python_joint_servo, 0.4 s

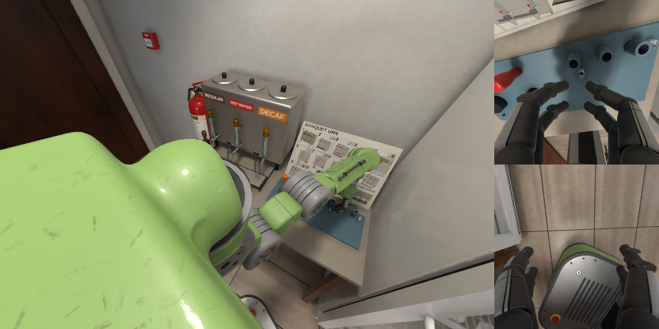R joints 0 -33 45 29 154 50 -31, 224 -234 436, -3 -15 -99, -89 -45 9, 126, tips 18 -74 147, 18 74 147, -18 74 147, -18 -74 147. L joints 3 32 56 1 43 -122 139, 600 225 830, -17 -2 -99, 19 -98 -1, 24, tips 19 20 146, 18 -20 146, -18 -20 147, -18 20 147. Torso joints 650. Base. Head 58 46. Camera 75 69 1499, 37 59 -72, 85 -53 0
right.servo_j([-0.002, -0.581, 0.793, 0.499, 2.693, 0.874, -0.537])
right.gripper.move(0.126)
right.move_thumb(0.018, -0.074, 0.147)
right.move_index(0.018, 0.074, 0.147)
right.move_middle(-0.018, 0.074, 0.147)
right.move_ring(-0.018, -0.074, 0.147)
left.servo_j([0.059, 0.550, 0.979, 0.018, 0.744, -2.125, 2.435])
left.gripper.move(0.024)
left.move_thumb(0.019, 0.020, 0.146)
left.move_index(0.018, -0.020, 0.146)
left.move_middle(-0.018, -0.020, 0.147)
left.move_ring(-0.018, 0.020, 0.147)
torso.move(0.650)
base.move(0.000, 0.000, 0.000)
head.move(1.017, 0.797)

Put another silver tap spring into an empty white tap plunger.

left.servo_j([0.048, 0.578, 0.924, 0.023, 0.744, -2.098, 2.451])
